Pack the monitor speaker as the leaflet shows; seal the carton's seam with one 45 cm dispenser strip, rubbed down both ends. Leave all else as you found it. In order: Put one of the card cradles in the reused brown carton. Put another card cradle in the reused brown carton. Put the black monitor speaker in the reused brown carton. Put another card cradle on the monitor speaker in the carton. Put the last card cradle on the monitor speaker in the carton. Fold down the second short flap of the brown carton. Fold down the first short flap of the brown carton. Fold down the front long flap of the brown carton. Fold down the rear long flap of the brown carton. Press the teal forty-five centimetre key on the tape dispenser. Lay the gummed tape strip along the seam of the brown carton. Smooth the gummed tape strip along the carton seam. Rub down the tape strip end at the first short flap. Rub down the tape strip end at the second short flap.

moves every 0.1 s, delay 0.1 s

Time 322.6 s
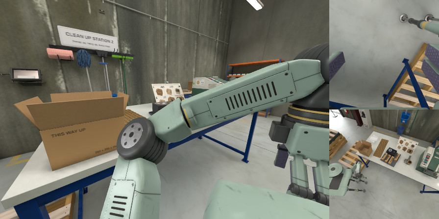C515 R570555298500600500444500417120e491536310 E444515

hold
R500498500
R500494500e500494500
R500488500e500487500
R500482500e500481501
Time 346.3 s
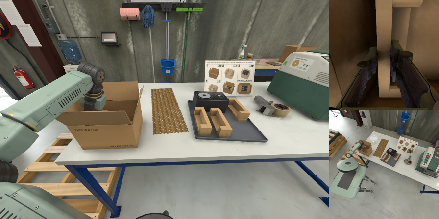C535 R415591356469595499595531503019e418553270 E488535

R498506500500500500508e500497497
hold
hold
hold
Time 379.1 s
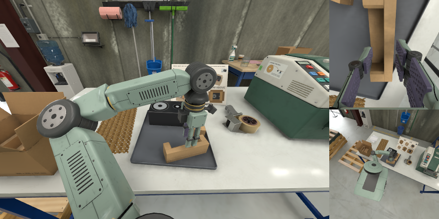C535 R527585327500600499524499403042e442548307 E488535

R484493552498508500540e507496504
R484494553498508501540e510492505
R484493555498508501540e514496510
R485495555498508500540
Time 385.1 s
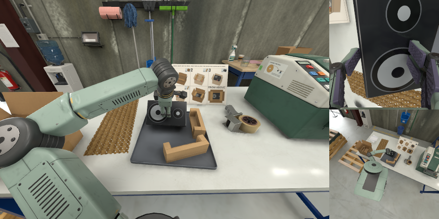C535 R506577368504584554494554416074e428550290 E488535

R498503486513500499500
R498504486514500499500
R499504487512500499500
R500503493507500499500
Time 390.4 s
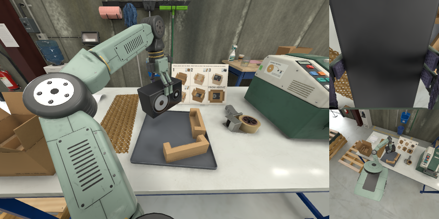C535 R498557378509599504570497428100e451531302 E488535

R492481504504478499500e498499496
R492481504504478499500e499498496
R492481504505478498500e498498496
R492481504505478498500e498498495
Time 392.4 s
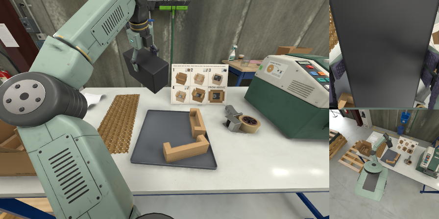C535 R481529389499589545566466567100e448529297 E488535

R492481504508480490500e498499496
R492480503508480490500e497502498
R492481502508481490500e497506503
R492481503508481489500e498505503
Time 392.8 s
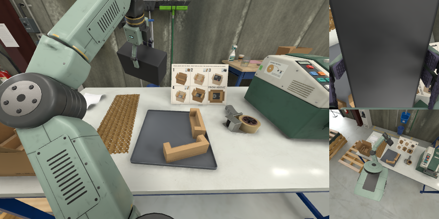C535 R478523391497585553538452579100e447529296 E488535

R493481503508482488500e498505502
R492481503508482488500e498505503
R493482502507484490500e499504502
R494484502507486491500e499501499
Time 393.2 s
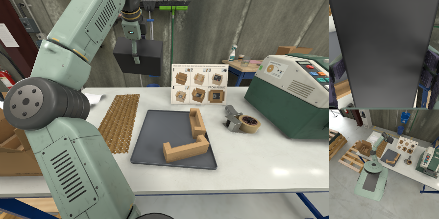C535 R474518393496580560507441580100e447531298 E488535

R497489501505492495500e499499497
Re499500497
hold
hold
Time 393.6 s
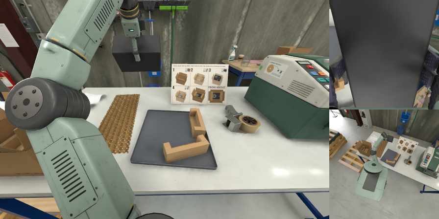C535 R473515394495578562495437578100e447531299 E488535

R501494497502500500500
hold
hold
R500495498 B499503500
B498507500
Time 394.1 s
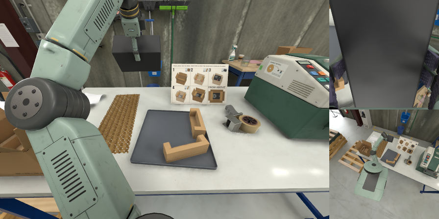C535 R473515394495578562495437578100e447531299 E488535

B496511499
B495514499
R500494497503500500500 B494517499
B493520499
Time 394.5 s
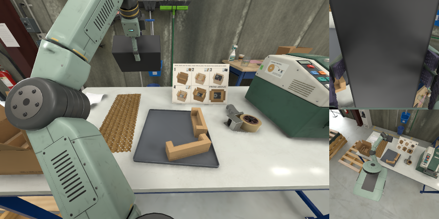C535 R473515394495578562495437578100e447531299 E488535

B491523499
B490526498
B489530498
B489533498
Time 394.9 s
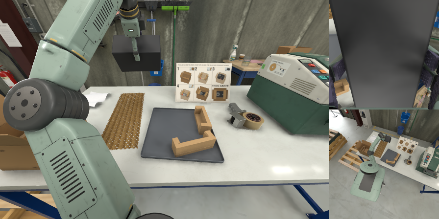C535 R473515394495577563495437577100e446532298 E488535

B488535498
B487536498
B486539498
B485541498
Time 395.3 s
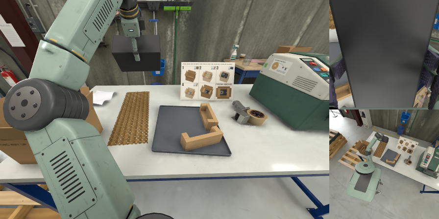C535 R473515394495577563495437577100e445532297 E488535

B485543497
B484544497
B484546497
B483547497
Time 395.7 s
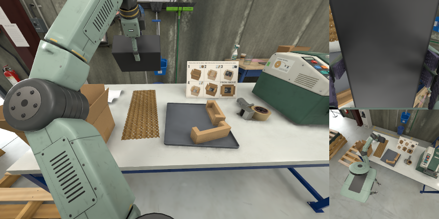C535 R473515394495577563495437577100e444532297 E488535

B483548497
B483548497
B483548497
R501495498 B482549497
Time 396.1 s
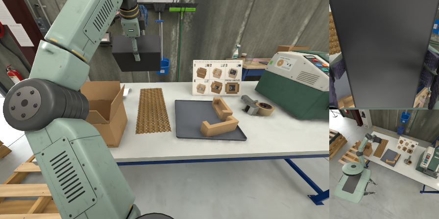C535 R473515394495577563495437577100e446532298 E488535

B483548498
B483547498
B483547497
B484546497
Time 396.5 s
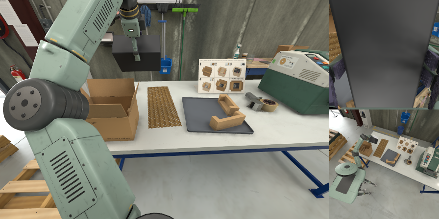C535 R473515394495577563495437577100e446532298 E488535

B484544497
B485543498
B485541497
B487538498
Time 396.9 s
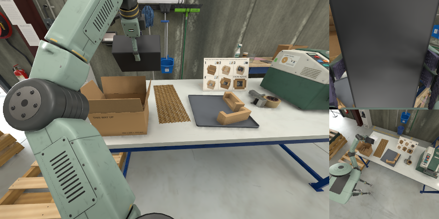C535 R473515394495577563495437577100e446532298 E488535

B487536498
B488533498
B489530498
B490528498
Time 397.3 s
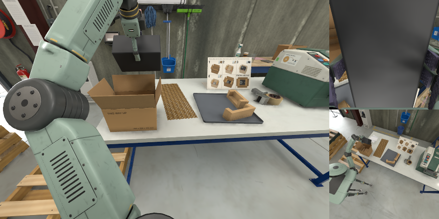C535 R473515394495577563495437577100e446532298 E488535

B491525499
B492522499
B493519499
B495515499
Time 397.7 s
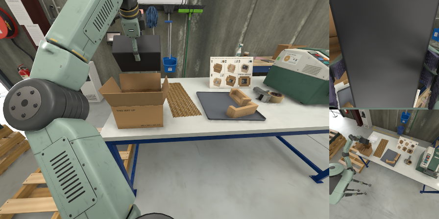C535 R473515394495577563495437577100e445532298 E488535

B496511499
B497508499
hold
hold
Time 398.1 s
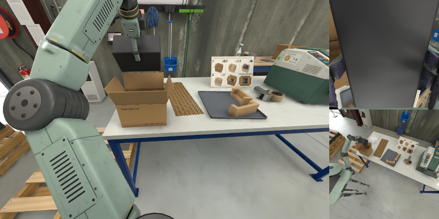C535 R473515394495577563495437577100e446532298 E488535

hold
hold
hold
hold
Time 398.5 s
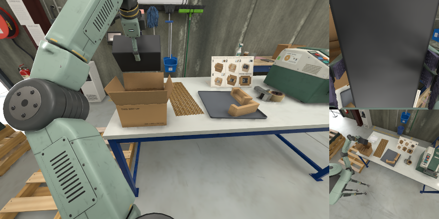C535 R473515394495577563495437577100e446532298 E488535

R500500497
R500507497501500500500
R499519497499500500500
R499527498498500500500
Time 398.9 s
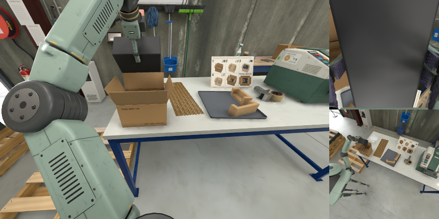C535 R473517394495577563495437577100e445533298 E488535

R499534498498500500500
R498536497498500499500
R498535496497500499500
R499532496497500500500
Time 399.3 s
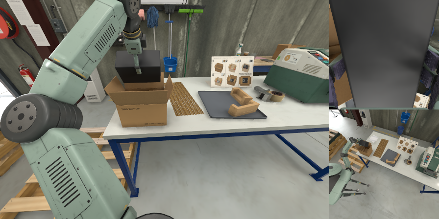C535 R472530394495580560495440580100e438540298 E488535

R500522497
R500512497500501500500
R500502497
hold
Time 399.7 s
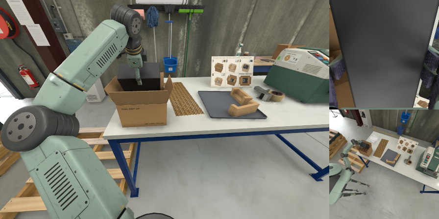C535 R472544393495582556494443582100e434546297 E488535

hold
R500494498
hold
hold
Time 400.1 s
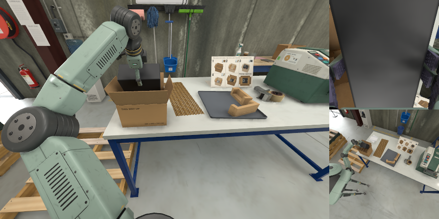C535 R472545393496583556495444583100e434547297 E488535

hold
R501493497
hold
hold
R500494498
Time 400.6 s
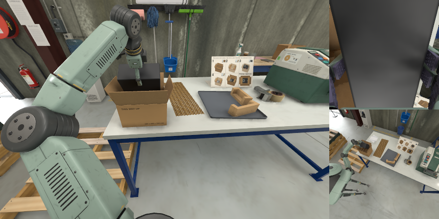C535 R472545393496583556495444583100e434547297 E488535

hold
R500498498e499504502
R500504498e498506503
R501512499501500500500
R500519499500499500500
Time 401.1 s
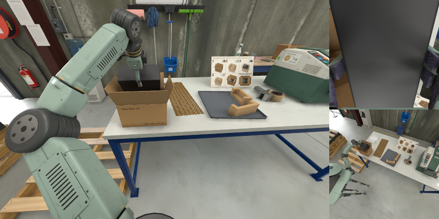C535 R472547393496583556495444583100e434548298 E488535

R501523498
R501524497
R501524496502501500500
R500522497
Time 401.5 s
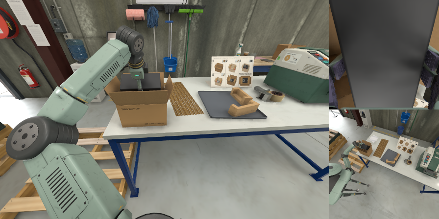C535 R472558393495583555494445583100e431554297 E488535

R500521497503500500500
R500517497504500500500
R500516496505500501500
R501514496504500500500
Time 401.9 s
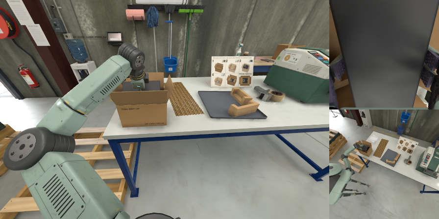C535 R472569393495581558495442581100e427561294 E488535

R500513497504500500500
R501510498504500500500
R500508498504500500500
R500506498504500500500
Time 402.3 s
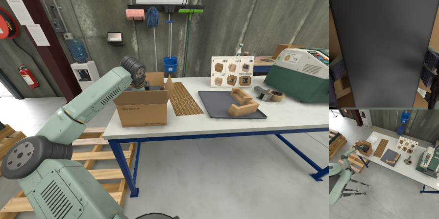C535 R472575392495579561494439579100e424566292 E488535

R500505497
R500504498503500501500
R501502498
R500499498503500500500
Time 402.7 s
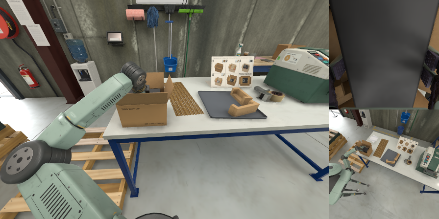C535 R472580392495578563495437578100e422569291 E488535

hold
hold
R500498502500500499520
R500497504499500499500
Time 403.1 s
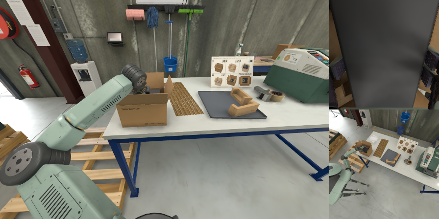C535 R472580392494577564495436577100e422570290 E488535

R500499504497501499500
R501501503495501499500
R501505501491500499500
R501506499488500499500
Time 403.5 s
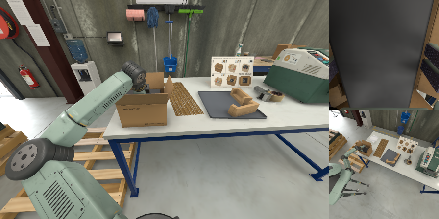C535 R472580394496580560495439579118e423569292 E488535

R501507497486500499500
R501507496485500499500
R501507495485500499500
R501505494485500499500
